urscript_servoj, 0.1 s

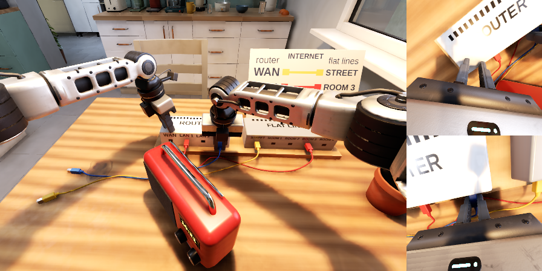R joints 84 5 -97 58 -99 74 -127, 563 -6 807, 17 1 -99, 5 -100 0, 14. L joints 85 29 -89 63 92 -75 -11, 592 161 852, 12 -19 -98, -71 -70 5, 22. Torso joints 342. Base. Camera 124 7 1224, 76 7 -65, 9 -100 0
servoj([1.4631, 0.0818, -1.6965, 1.0200, -1.7309, 1.2950, -2.2122]) # right
rq_move(223) # right
servoj([1.4792, 0.4991, -1.5478, 1.1008, 1.6022, -1.3123, -0.1976]) # left
rq_move(205) # left
set_torso([0.342])
set_base([0.000, 0.000, 0.0000])

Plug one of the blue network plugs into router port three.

servoj([1.4698, 0.0810, -1.6980, 1.0257, -1.7356, 1.2996, -2.2007]) # right
rq_move(255) # right
servoj([1.4651, 0.4943, -1.5508, 1.0891, 1.6037, -1.3041, -0.2048]) # left
rq_move(204) # left
set_base([0.000, 0.000, -0.0002])
